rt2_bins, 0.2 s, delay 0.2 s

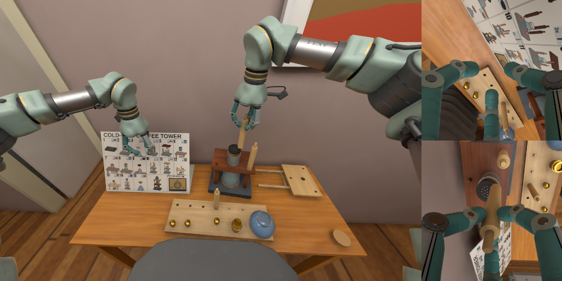R 537 -96 384, 9 2 -100, -82 57 -7, 16, tips 0 -16 145, 14 8 145, -14 8 145. L 518 289 268, 0 0 -100, 100 2 0, 36, tips 0 26 147, 23 -13 147, -23 -13 147. Base. Camera 112 5 645, 78 3 -62, 4 -100 0

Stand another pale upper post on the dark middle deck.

0 144 132 104 129 128 133 253 128 128 128 128 128 128 128 128 128 128 128 128 128 128 128 191 128 128 128 128 128 128 128 128 128 128 128 128
